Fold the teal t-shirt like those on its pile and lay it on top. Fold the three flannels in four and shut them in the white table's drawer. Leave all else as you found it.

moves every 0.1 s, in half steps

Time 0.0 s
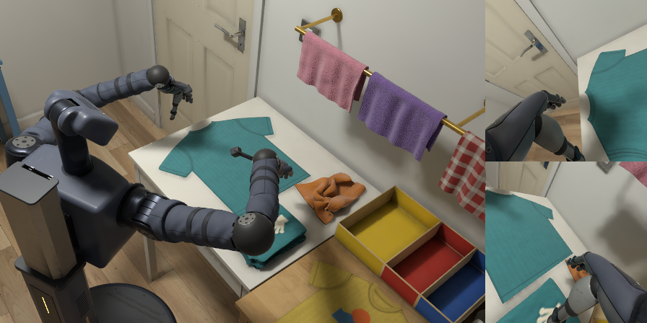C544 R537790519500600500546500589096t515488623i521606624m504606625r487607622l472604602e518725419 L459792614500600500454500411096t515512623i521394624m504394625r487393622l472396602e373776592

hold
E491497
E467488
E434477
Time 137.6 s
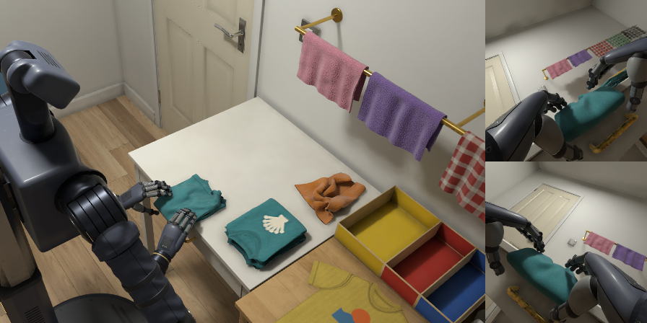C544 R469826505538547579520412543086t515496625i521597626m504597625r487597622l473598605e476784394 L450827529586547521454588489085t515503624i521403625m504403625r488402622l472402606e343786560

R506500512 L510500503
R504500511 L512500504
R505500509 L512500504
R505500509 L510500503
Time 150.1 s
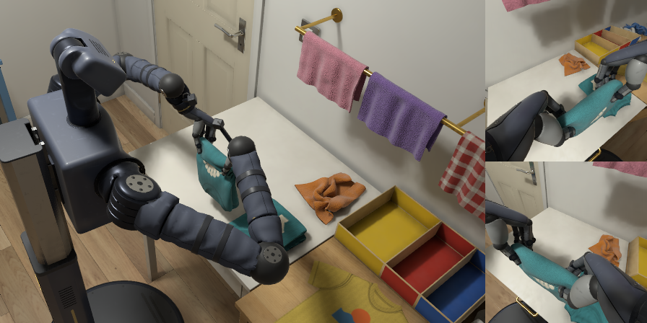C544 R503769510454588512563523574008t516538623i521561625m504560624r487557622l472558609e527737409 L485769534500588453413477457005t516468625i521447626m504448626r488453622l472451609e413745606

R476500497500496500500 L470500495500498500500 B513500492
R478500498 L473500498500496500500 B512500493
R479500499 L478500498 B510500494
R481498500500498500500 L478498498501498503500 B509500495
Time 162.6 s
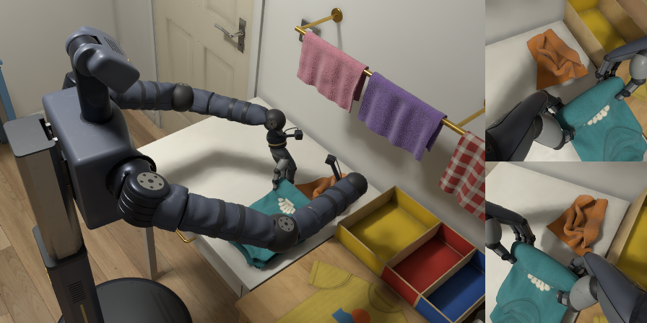C544 R567801503428568491549560563026t516528624i521567625m504570625r488563622l472565609e535745435 L545802529473568432427440468021t515469624i521433625m504434625r487438621l472436609e463752578

R515456495516498481500 L482456522515498479500
R515452495516498481500 L478452522516498481500
R515452495516496481500 L479454520515496483500t500506500i500499500m500498500r500493500l500493500
R509470496510498487500 L487470514509498489500
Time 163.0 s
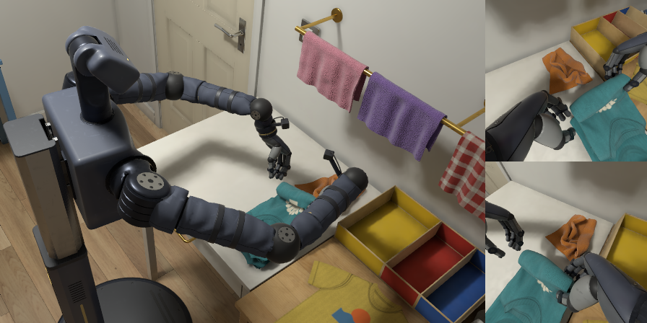C544 R571792502439579498555545571026t516528624i521567625m504570625r488563622l472565609e535742425 L542792534486579441420456460022t515471624i521433625m504434625r487437621l472434609e456749589

R503490499 Lm500498500
Rt499496500i500503500r500508500l500507500
hold
hold
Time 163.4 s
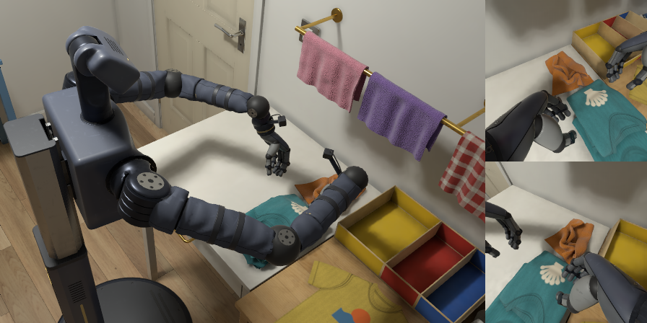C544 R571791502440580499556542571030t515525624i521569625m504570625r488569622l472571610e535741424 L542791535487580441419457459028t515475624i521432625m504432625r487431621l472429609e455748590

Rt500499500
L497498498
R498500499
L498500499
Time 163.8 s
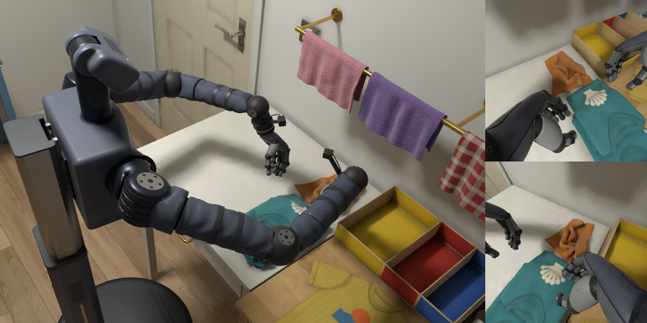C544 R571791502440580499556542571031t515524624i521570625m504570625r488571622l472572609e535742424 L541791535487580441419457460028t515475624i521432625m504432625r487431621l472429609e455748590

hold
hold
hold
R493500500504490493500t500491500i500508500m500509500r500508500l500509500 L490498506502500497500
R486500501509482489500t500483500i500517500m500517500r500513500l500517500 L481494510504500493500
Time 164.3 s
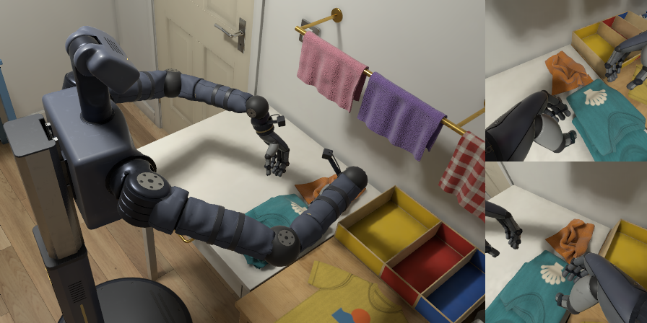C544 R571791502442581499555541573035t515522624i521572625m504572625r488573622l472575610e535742423 L540791535488580442419458459028t515475624i521432625m504432625r487431621l472429609e454748590

R481498501511480485500t500476500i500523500m500523500r500521500l500522497 L475492511505500491500
R481498501511480485500t500475500i500522501m500524501r500521500l500520494 L475494511507500492500
R484500500511480485500t500480498i500519499m500520500r500521499l500514493 L477496512507500492500
R484502500511480485500 L477494512507500492500
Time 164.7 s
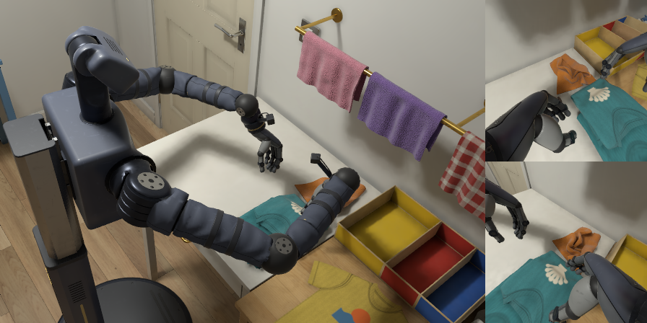C544 R567791502451587497546529584095t515492624i521602625m504602626r488600622l472601604e533743419 L535789538493584446416465457028t515475624i521432625m504432625r487431621l472429609e449748595

R485504498511480485500r500507499 L477494512507500492500
R484502500511480485500 L475494511507500492500
R482502499511480485500r500501500 L476494509504500493500
R483504497511480485500 L478494510504502493500
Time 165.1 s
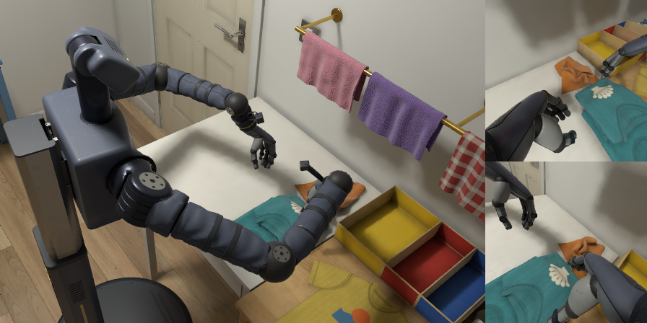C544 R565792502461592498537518591096t515487623i521605625m504606625r488607621l472604602e532745414 L531788540498586450415472456028t515475624i521432625m504432625r487431621l472429609e443748599

R485504498511478485500 L478496510507500492500
R485504498511478485500e492500482 L478496510507500492500
R482502499513480486500 L478496510507500492500
R482504499510480487500 L478496510507502492500
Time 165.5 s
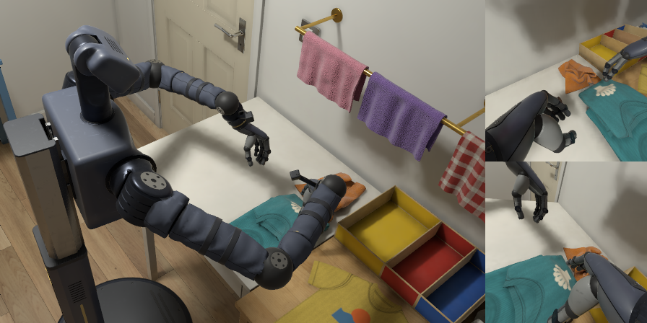C544 R562793501472596500523507597096t515487623i521605625m504606625r488607621l472604602e530745410 L527787542503588453413479455028t515475624i521432625m504432625r487431621l472429609e438748602

R485506498506478490500 L476496509510506494500
R487506499505474491500 L479496509516508496500
R484508500504472493500 L482496508519510495500
R485508498502474492500 L482496508519512495500
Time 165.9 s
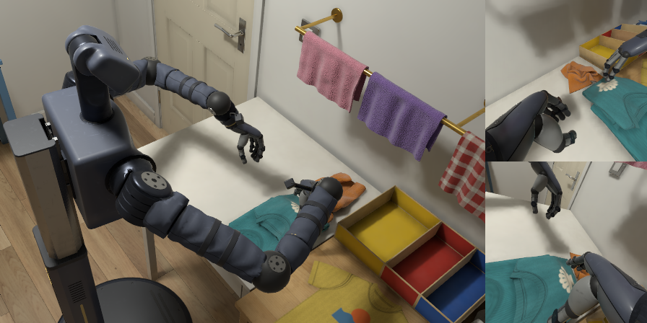C544 R558794501480598500503500600096t515487623i521605625m504606625r488607621l472604602e529747409 L521787545505593464410488458028t515475624i521432625m504432625r487431621l472429609e435747605

R487506499502474492500 L479494509521512496500
R485508498502472492500 L479494509521510496500
R485510498502472492500 L480496507519510495500
R485510498502474492500 L480498507519510495500
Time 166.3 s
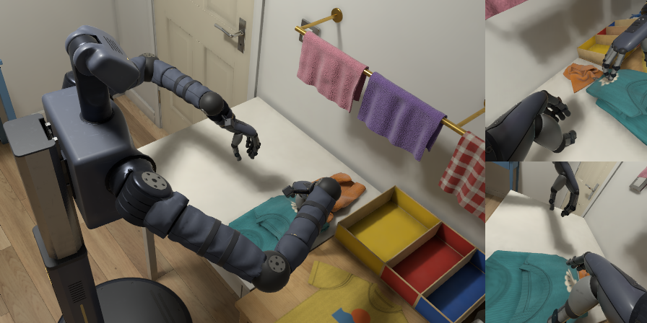C544 R555796501486599499483499598096t515487623i521605625m504606625r488607621l472604602e529748411 L517786547506597478407498464028t515475624i521432625m504432625r487431621l472429609e433745606

R485512498502474492500 L480496507519510495500
R485512498502474492500 L480496507519512495500
R485512498502474492500 L480498507521512496500
R488514497502472492500 L480498507521510496500
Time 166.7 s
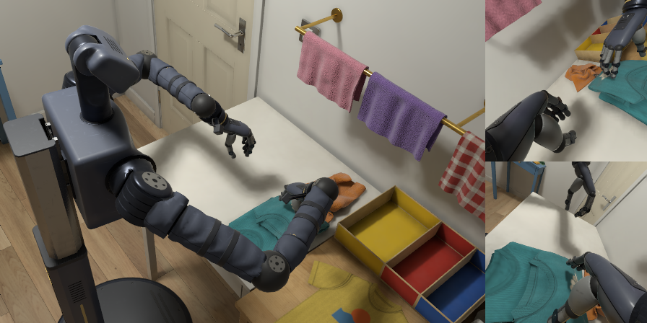C544 R552799500493600499463499593096t515487623i521605625m504606625r488607621l472604602e529750412 L513785549508599492404506472028t515475624i521432625m504432625r487431621l472429609e431743608

R488514497501472494500 L480496507519510495500
R486514496501474494500e503500506 L480498507519512495500
R485514498502474492500e502498504 L482498508519512495500
R488512497502476492500 L483498506518510497500
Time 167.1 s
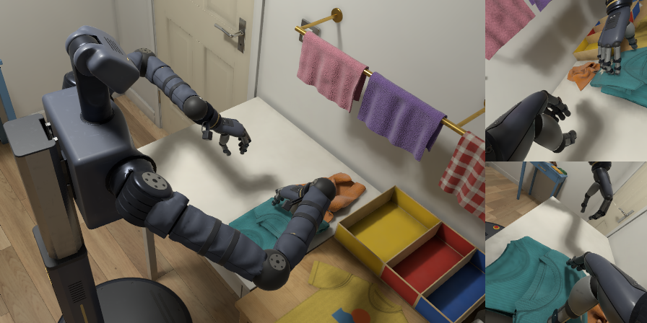C544 R550802500498600499445500584096t515487623i521605625m504606625r488607621l472604602e529750413 L509785551512599506403513482028t515475624i521432625m504432625r487431621l472429609e429742609

R491508499502484497500 L489498503511506497500
hold
R500502500500500500500
hold
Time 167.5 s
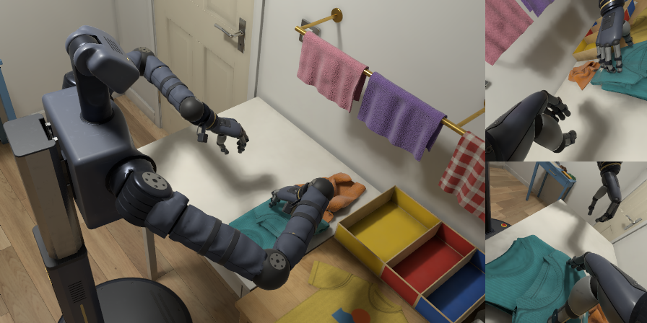C544 R549803500500600500439500579096t515487623i521605625m504606625r488607621l472604602e529751414 L507785552514599510402515485028t515475624i521432625m504432625r487431621l472429609e429741609

hold
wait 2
R501506498
R499512497
R498514499
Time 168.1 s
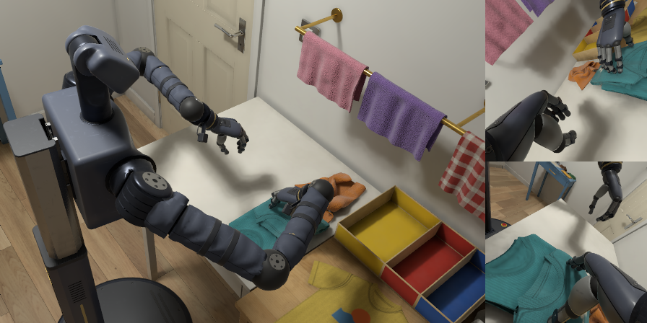C544 R549804499500600500440500580096t515487623i521605625m504606625r488607621l472604602e529751414 L507785552514599510402515485028t515475624i521432625m504432625r487431621l472429609e429742609

R500514500
R500516500
R500516500
R500510500
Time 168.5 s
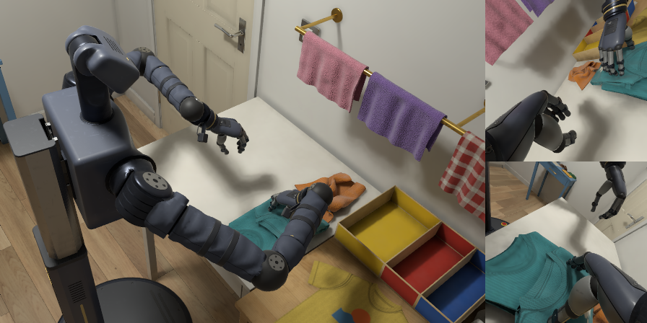C544 R549808499500600500440500580096t515487623i521605625m504606625r488607621l472604602e528752414 L507785552514599510402515485028t515475624i521432625m504432625r487431621l472429609e429742609

hold
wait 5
R502500501
Rm501500500
hold
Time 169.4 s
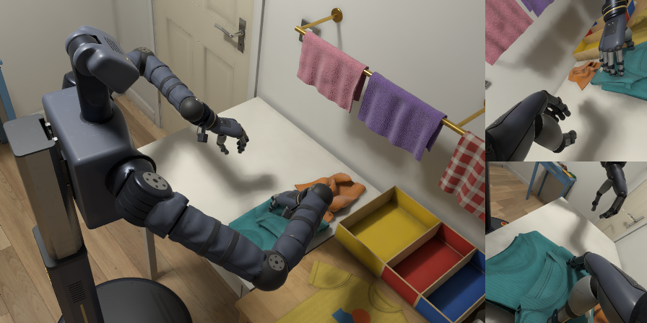C544 R549808499500600500440500580096t515487623i521605625m504606625r488607621l472604602e528753414 L507785552514599510402515485028t515475624i521432625m504432625r487431621l472429609e429742609

hold
hold
hold
hold
Rm499500500
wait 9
R500502500
hold
hold
Rm500501499
hold
hold
hold
hold
Rm500500501
hold
Ri501502499
Rm501499500
hold
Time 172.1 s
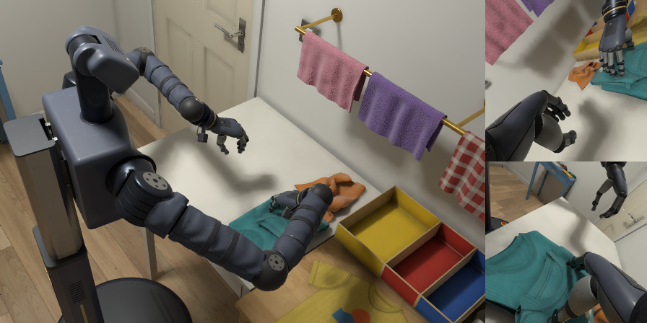C544 R549809500500600500440500580096t515487623i521603625m505606625r488607621l472604602e528753414 L507785552514599510402515485028t515475624i521432625m504432625r487431621l472429609e429742609

hold
Ri500505498
hold
Ri500506498m499500500
hold
Ri500502499
Ri500498500
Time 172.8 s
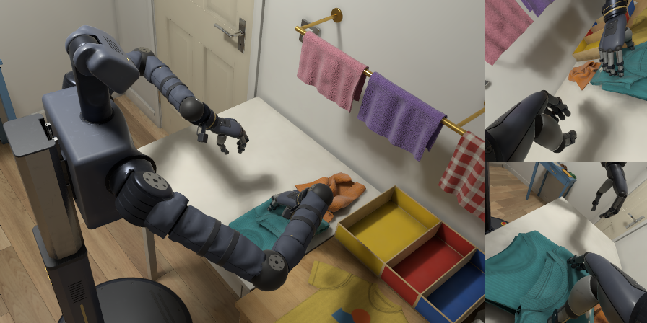C544 R549809499500600500440500580096t515487623i521608623m504606625r488607621l472604602e528753414 L507785552514599510402515485028t515475624i521432625m504432625r487431621l472429609e429742609

Ri500498501m500500501
hold
hold
hold
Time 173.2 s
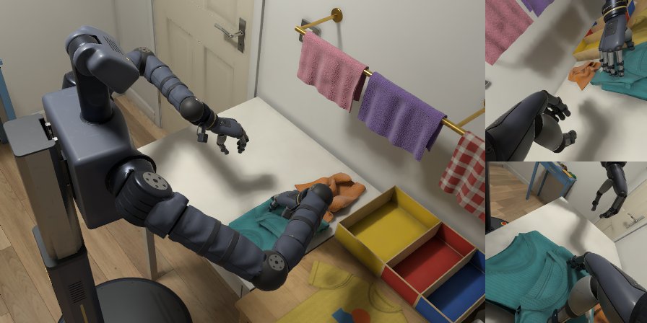C544 R549809499500600500440500580096t515487623i521606624m504606626r488607621l472604602e528753414 L507785552514599510402515485028t515475624i521432625m504432625r487431621l472429609e429742609

R498504499
R498508499m500500499
R494506499
R492502498
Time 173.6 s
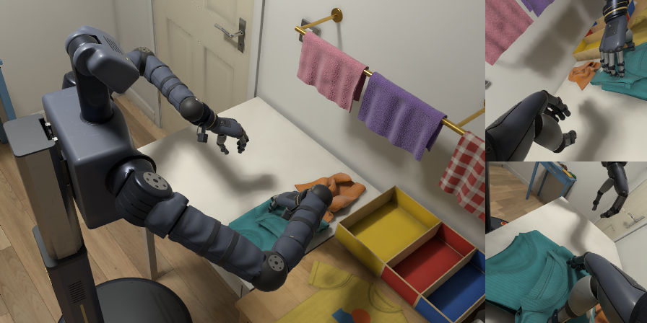C544 R548809499500600500440500580096t515487623i521606624m504606625r488607621l472604602e528753414 L507785552514599510402515485028t515475624i521432625m504432625r487431621l472429609e429741609

R487502495
R483502493t501501500
R483502490m501500500
R481502489
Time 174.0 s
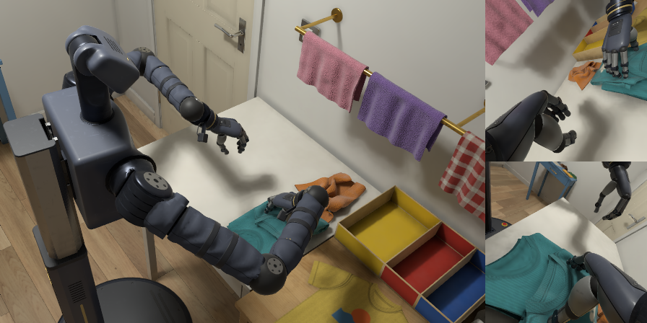C544 R545809498500600500440500580096t515488623i521606624m503606625r488607621l472604602e527753411 L507785552514599510402515485028t515475624i521432625m504432625r487431621l472429609e429742609

R482502492
R483502493i500499500
R488502493t501500500
R491500495m502501501
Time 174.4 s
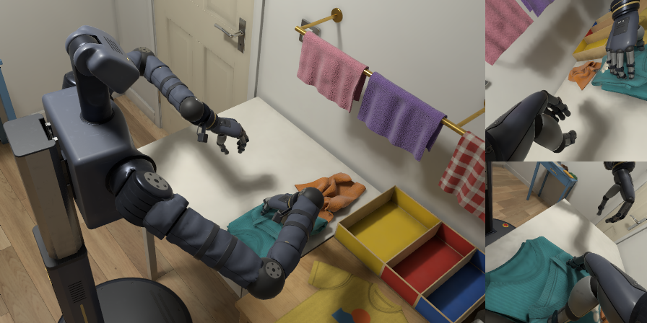C544 R542809496500600500440500580096t515488623i521603625m503606625r488607621l472604602e526753409 L507785552514599510402515485028t515475624i521432625m504432625r487431621l472429609e429742609

Ri500503499
R498502499t501501500
Rt501502500i500505498m501500500
Rt501502500
Rt501503501i501504499m501499500
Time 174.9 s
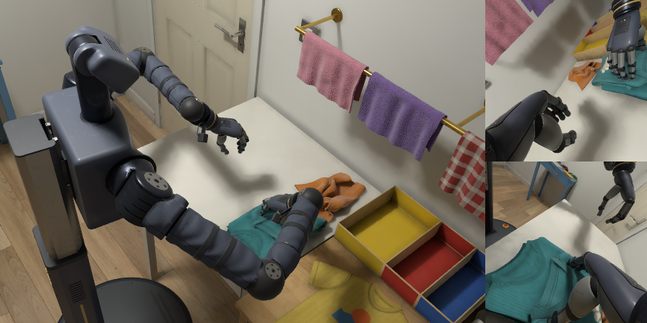C544 R542809496500600500440500580096t516489622i521604625m504607625r488607621l472604602e526753408 L507785552514599510402515485028t515475624i521432625m504432625r487431621l472429609e429742609

Ri501505498
hold
hold
Ri500499501
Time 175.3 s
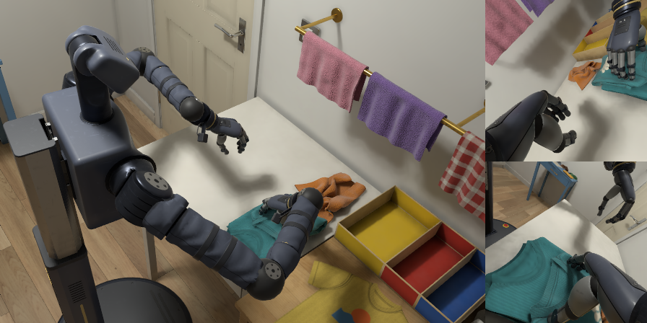C544 R542809496500600500440500580096t516491623i521608623m504607625r488607621l472604602e526753408 L507785552514599510402515485028t515475624i521432625m504432625r487431621l472429609e429742609

Rt500501500
Ri500498501
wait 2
Rt499501500
Rm501499500
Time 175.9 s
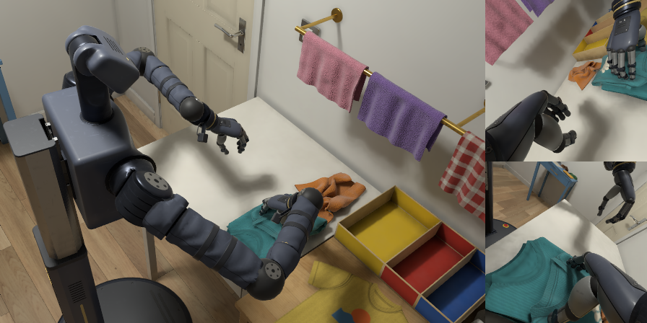C544 R542809496500600500440500580096t515491623i521606624m504606625r488607621l472604602e526753408 L507785552514599510402515485028t515475624i521432625m504432625r487431621l472429609e429742609

hold
hold
Rm500499500
hold
Ri499499500
Rt500501500
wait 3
Rm501499501
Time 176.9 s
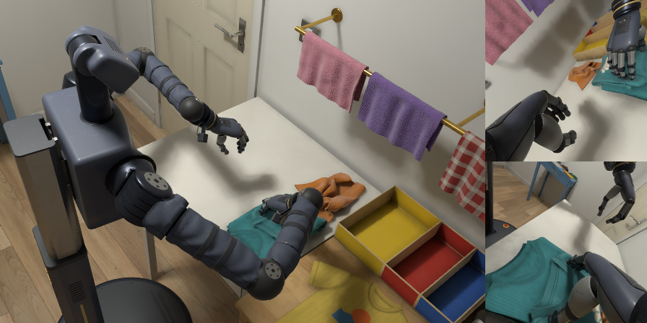C544 R542809496500600500440500580096t515492623i520606624m504606625r488607621l472604602e526753408 L507785552514599510402515485028t515475624i521432625m504432625r487431621l472429609e429742609

Ri501500501
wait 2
Rm501499500
Rt501501500
hold
Ri500502499
hold
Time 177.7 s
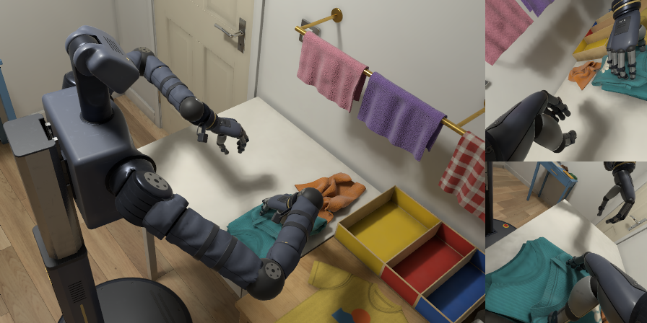C544 R542809496500600500440500580096t516492623i521604625m504606625r488607621l472604602e526753408 L507785552514599510402515485028t515475624i521432625m504432625r487431621l472429609e429742609

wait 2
Ri500504498
Ri500505498
hold
Rt500500501i500505498
Ri500505498
Ri500505498
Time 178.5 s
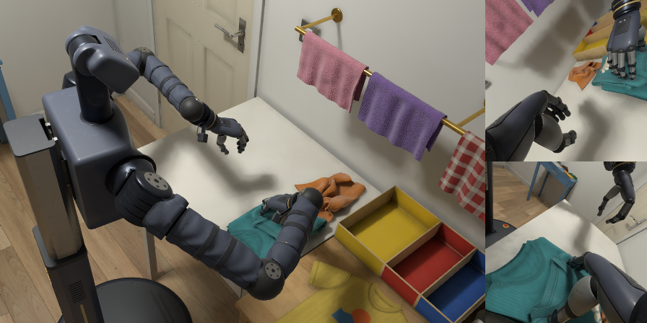C544 R542809496500600500440500580096t516491623i521605624m504606625r488607621l472604602e526753408 L507785552514599510402515485028t515475624i521432625m504432625r487431621l472429609e429742609

Rt499501500i500505498
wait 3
Ri500502499
hold
Ri500501500
Ri501500500
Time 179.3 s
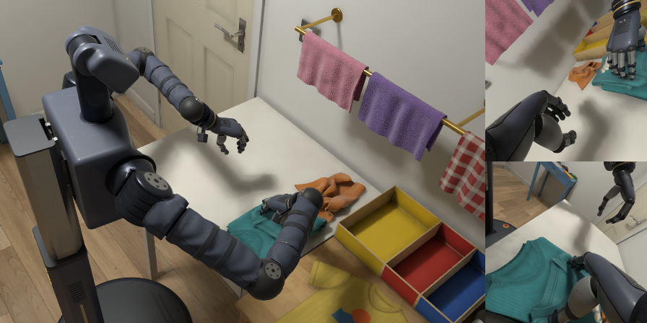C544 R542809496500600500440500580096t515492623i521607624m504606625r488607621l472604602e526753408 L507785552514599510402515485028t515475624i521432625m504432625r487431621l472429609e429742609

hold
Ri500499500m500500501
Rt501500500m500500501
Rm500499500
Rm500500499
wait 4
Rt499500500
Rm501500501
Ri500499501
Rm501499501
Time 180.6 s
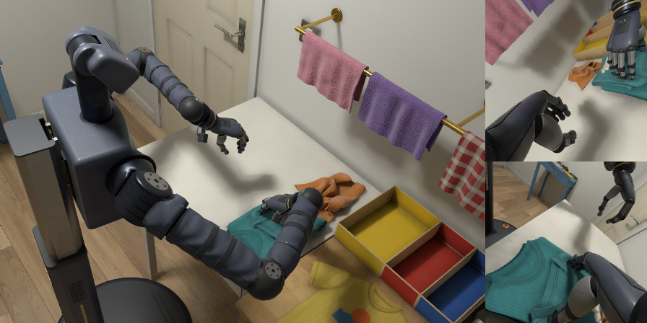C544 R542809496500600500440500580096t515492623i521606624m504607625r488607621l472604602e526753408 L507785552514599510402515485028t515475624i521432625m504432625r487431621l472429609e429741609

hold
hold
Rt500501500
hold
hold
Ri500501500
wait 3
Rm500500499
hold
Rt500502501i500499500m500499499r500498500 Lt500501500i500498500m500498500r500498500l500498500
R500494500t500516502i500491501m500491500r500490500l501494504 L503504499499504497500t500510500i500490500m500490500r500490500l500490500
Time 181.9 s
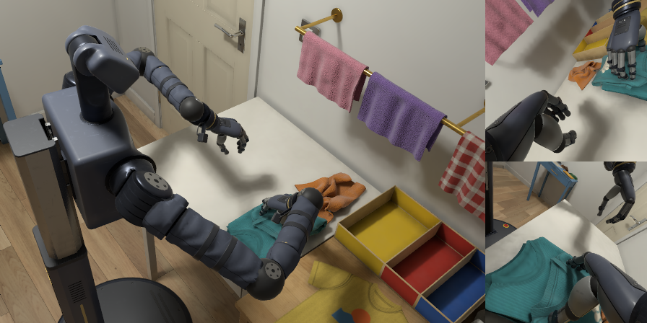C544 R542809496500600500440500580096t515492623i521604625m504606624r488606621l472604602e526753408 L507785552514599510402515485029t515475624i521431625m504431625r487431621l472429609e429742609

R500480500t500517502i500488501m500486501r500487500l501492505 L507508500499512490500t500514500i500486500m500486500r500487500l501488500
R500470500500502500500i500489500m500486501r500488500 L512512500496516486500r500489500l501492500e471506511
R500468500t500507499i500491499m500487500r500487500l500492503 L514514499495518485500l500495500e472506509
R500472500500502500500t500500499i500491499m500490500r500494500l500489503 L516514496494518483500e474510506
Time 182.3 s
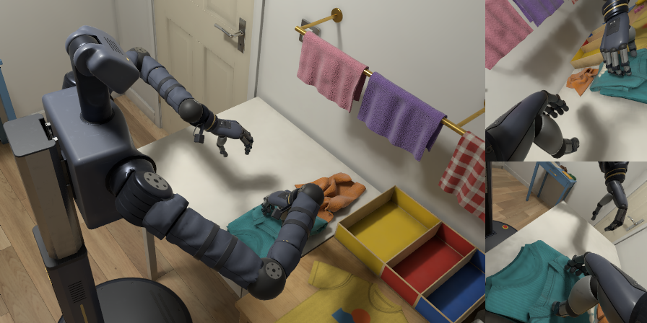C544 R542804496500600500440500580065t515509625i521589626m504589625r488590621l473593608e527751407 L510787551523597506403523495056t515488624i521418625m504417625r487417622l473417609e424743611

R502476501t500501500i500496500m500495500r500495500l500494502 L517516494494518483500
R503482499500502500500t500507500i500496500m500498500r500494500l499495500 L518516492495518485500l500499500
R503488499t501521498i500490500m500495500r500497500l499501499 L520518493495518485500
R508494498505506503500t500505500i500496500m500498500l499502498 L523518492496518484500
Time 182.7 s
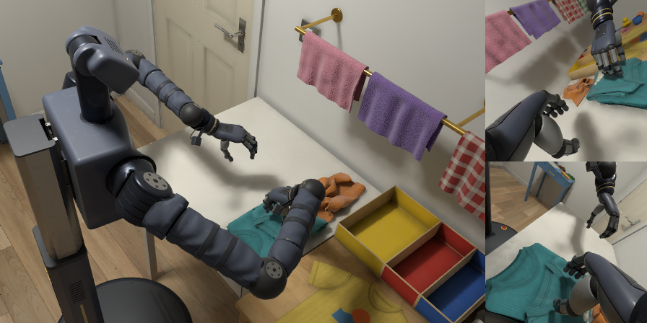C544 R542800496500600500441500581049t516518624i521581625m504583625r488583621l473581611e527750407 L515790550534594498406534507057t515489624i521417625m504417625r487417622l472414609e420746611

R515496495512510507500t499493500i500502500l499504498 L525520489495516485500
R527500490517512510500m500502500 L530522485495516488500
R537502484522512510500m500501500 L534524481495516488500
R548502484522512510500 L538526478496516486500
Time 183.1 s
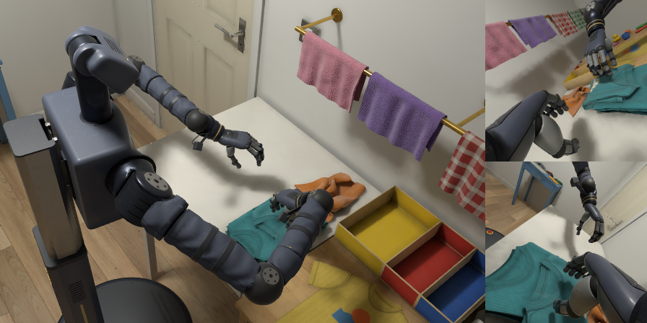C544 R547800495494599512449486585056t515512624i521583625m504583625r488583621l472585609e525751403 L522795546543590491412544518057t515489624i521417625m504417625r487417622l472414609e420751609

R555502481520512509500 L539528476496516486500
R559502481519512511500 L539528476497514489500
R562502481521512512500 L537528475497514489500
R559502481522512510500e502508513 L537528475495516488500
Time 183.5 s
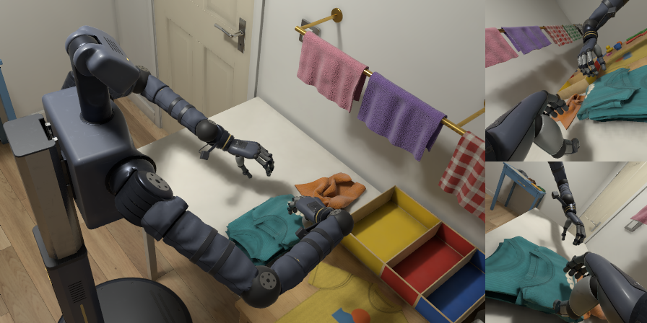C544 R560800491488595528458469586057t515511624i521583625m504583625r488583621l472585609e524754404 L530801541549586483419552526057t515489624i521417625m504417625r487417622l472414609e425758604

R556502484520512509500 L535528479495516488500
R550500485520512509500 L531526483496516486500
R539502488520512509500 L524524486496516486500
R531506490518512508500 L519520490497514489500
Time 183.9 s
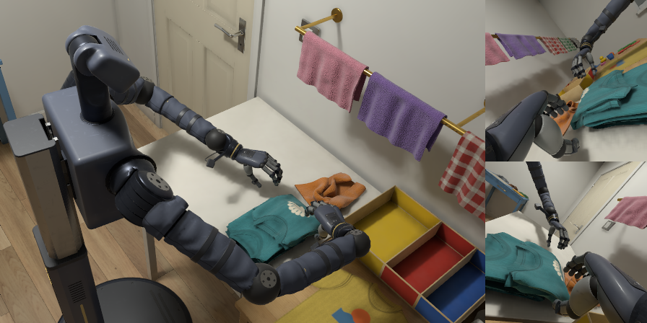C544 R571800488484588544469453583057t515511624i521583625m504583625r488583621l472585609e524756408 L538807536554580474428560534057t515489624i521417625m504417625r487417622l472414609e429764599

R525512493518510506500 L517518491497510494500
R522520494518508506500 L515516495497508494500
R518528497518508506500 L513516494497510494500
R514536496518510506500 L509516496496510495500
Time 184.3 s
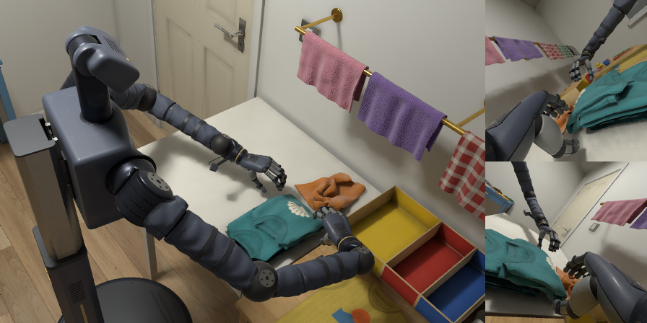C544 R575803488483582555476442578057t515511624i521583625m504583625r488583621l472585609e523761413 L541810535556577469433564538057t515489624i521417625m504417625r487417622l472414609e431768595

R511540497516510505500 L508514498496508495500
R508530498512506503500 L504510500498506496500
hold
R499502502
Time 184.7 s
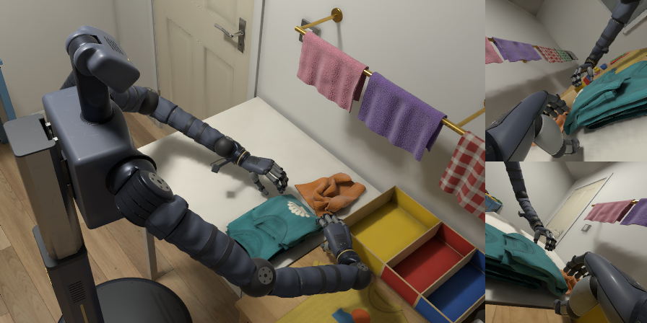C544 R577810488484574565482433572057t515511624i521583625m504583625r488583621l472585609e523765418 L542812534556575464437567540057t515489624i521417625m504417625r487417622l472414609e432770593

L498500499
hold
hold
hold
L502500501
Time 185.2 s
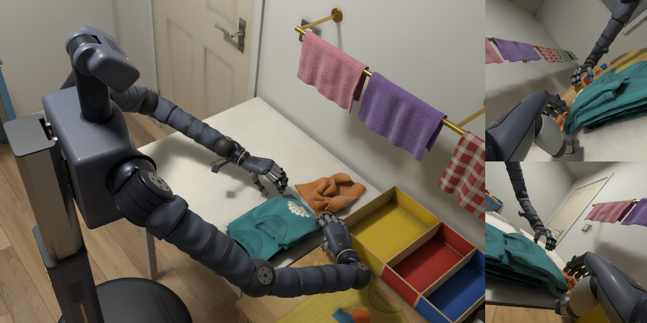C544 R577810488485575565482434573057t515511624i521583625m504583625r488583621l472585609e523765418 L542812534556575464437567540057t515489624i521417625m504417625r487417622l472414609e432770593

hold
hold
hold
R502502501 L501502498500502500500
R501506503502496501500 L504504498499506497500
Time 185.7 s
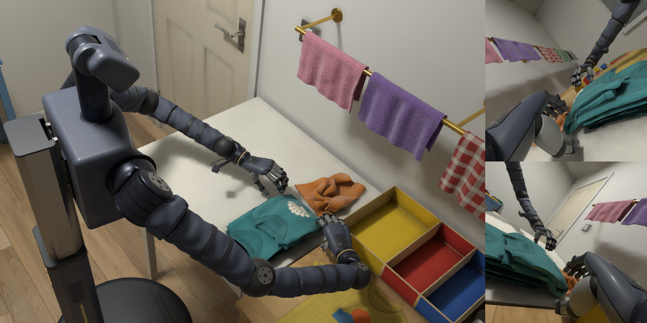C544 R577810488485575565482434573057t515511624i521583625m504583625r488583621l472585609e523765418 L542813534556575464437567541057t515489624i521417625m504417625r487417622l472414609e432770593

R499510506503494502500 L506506497498510496500
R500510507503492502500 L508506498497510498500
R502510508504492500500 L509506496497508498500
R501510510504494500500 L508504493498508496500
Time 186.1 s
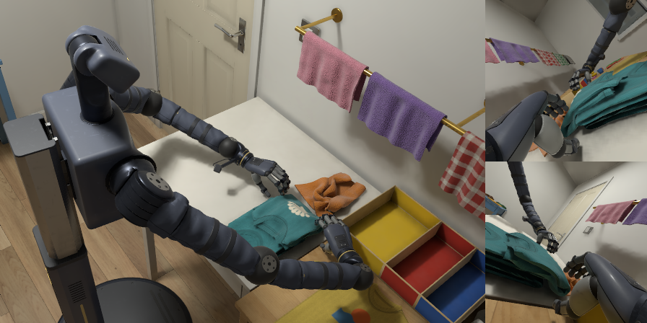C544 R577812489481573566480432570057t515511624i521583625m504583625r488583621l472585609e526764427 L544814533555573459441569543057t515489624i521417625m504417625r487417622l472414609e435770591

R498508508502494501500 L507504495499510497500
R496502507502494501500 L507504495499510497500
L507504495497510498500
R497502501500498500500e509486533 L507504495497510498500
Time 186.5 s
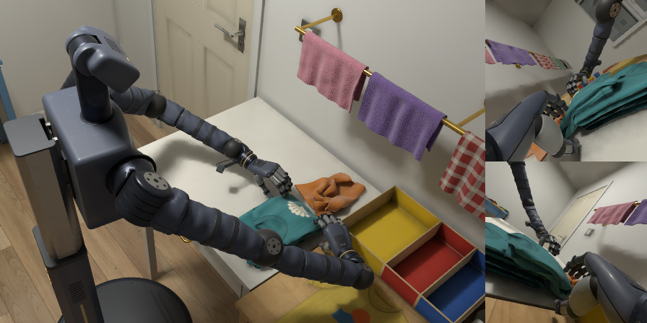C544 R577813491478571567477430567057t515511624i521583625m504583625r488583621l472585609e528761437 L546815532553571453447571546057t515489624i521417625m504417625r487417622l472414609e439770588

R498500499e509486533 L507502492499508497500
Re503492518
hold
hold
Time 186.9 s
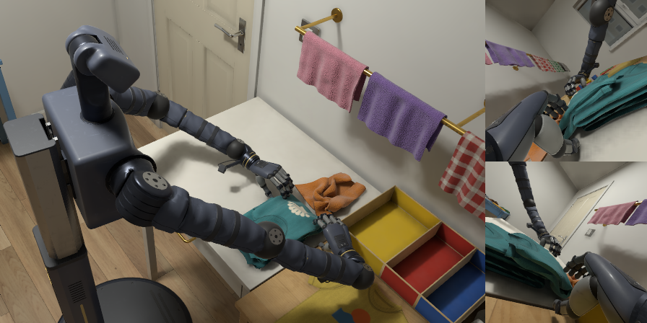C544 R577813491477571566477430567057t515511624i521583625m504583625r488583621l472585609e529759441 L547815531552570451449572548057t515489624i521417625m504417625r487417622l472414609e441769587

L500500500
Re503496511
Re505496515
Re503500506 Le497508501
